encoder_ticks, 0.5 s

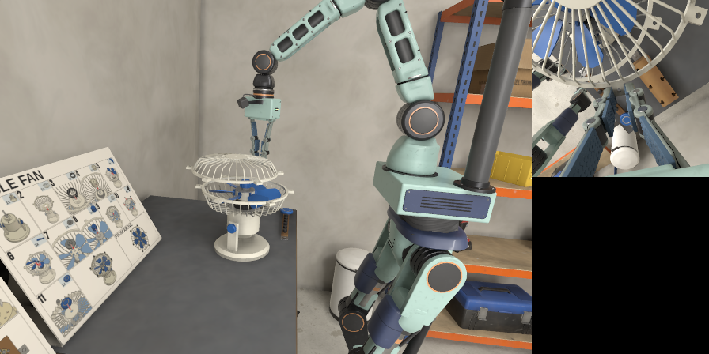R joints 8 20 1 111 -1 50 -72, 469 -51 244, 0 0 -100, 92 -40 0, 16. Torso joints 427. Base. Camera 369 941 449, 7 -96 -26, -99 -10 7
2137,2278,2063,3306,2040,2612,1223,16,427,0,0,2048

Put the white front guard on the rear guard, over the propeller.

2122,2244,2074,3383,2037,2572,1234,0,427,0,0,2048
